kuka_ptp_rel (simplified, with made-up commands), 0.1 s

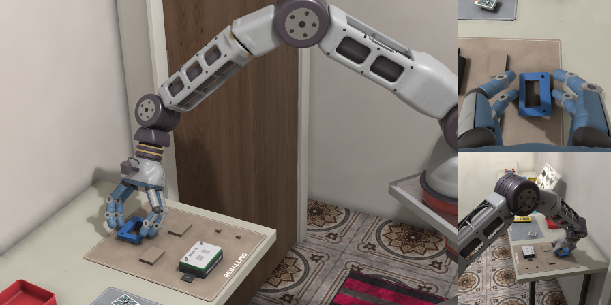R joints 31 52 80 48 45 -11, 990 -255 28, 45 34 -82, 60 -80 0, 61, tips 18 -38 146, 18 38 147, -18 38 146, -18 -38 147. Torso joints 343. Camera 1392 1053 970, -38 -78 -49, -89 46 -4

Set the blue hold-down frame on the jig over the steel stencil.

GRIP(53.2)
SET_thumb({thumb_x 0.0, thumb_y 3.0, thumb_z 0.0})
SET_index({index_x 0.0, index_y -3.0, index_z 0.0})
SET_middle({middle_x 0.0, middle_y -3.0, middle_z 0.0})
SET_ring({ring_x 0.0, ring_y 3.0, ring_z 0.0})
